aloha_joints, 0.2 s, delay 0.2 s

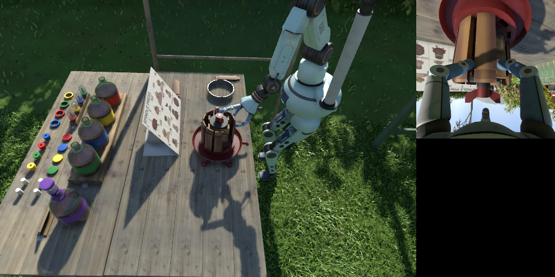R joints -45 26 131 -135 28 92, 403 315 208, 62 22 -75, 3 95 31, 102, tips 0 -32 146, 26 17 147, -98 57 127. Torso joints 300. Base. Camera 525 1179 1165, 0 -61 -79, -100 -3 3
[-0.778, 0.451, 2.280, -2.349, 0.484, 1.606, 0.71, 0.000, -0.032, 0.146, 0.026, 0.017, 0.147, -0.098, 0.057, 0.127, 0.300, 0.000, 0.000, 0.000]

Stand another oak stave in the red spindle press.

[-0.778, 0.452, 2.280, -2.349, 0.485, 1.606, 0.77, 0.000, -0.032, 0.147, 0.036, 0.023, 0.147, -0.097, 0.057, 0.127, 0.300, 0.000, 0.000, 0.000]
